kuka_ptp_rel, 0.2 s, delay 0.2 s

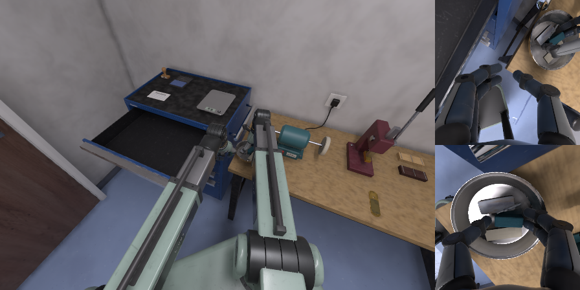R joints 27 87 109 4 -83 39, 544 -402 856, 9 3 -100, 41 -91 1, 54, tips 0 -36 145, 12 35 147, -12 35 147. L joints -41 93 103 3 -73 116, 500 -235 922, 23 -26 -94, -28 -94 19, 18, tips 0 18 146, 12 -17 147, -12 -17 147. Torso joints 615. Camera 33 -27 1583, 62 -22 -75, -34 -94 0

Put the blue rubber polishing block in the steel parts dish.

R: PTP_REL {A1 -0.05, A2 1.28, A3 -0.4, A4 -0.02, A5 -1.27, A6 0.14}
R: GRIP(56.1)
L: PTP_REL {A1 -0.02, A2 -0.09, A3 0.7, A4 0.00, A5 0.10, A6 0.02}
L: GRIP(18.0)
